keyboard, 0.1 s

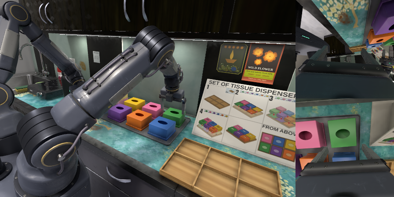R 145 357 782, 13 96 23, 86 0 -51, 110. L -282 329 742, 53 65 -54, 79 -16 59, 110. Base. Camera 462, 1 36 93, 100 -3 0

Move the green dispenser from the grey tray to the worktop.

R> d5 f1 w11 L> a3 f11 w2 k2 q3 l1
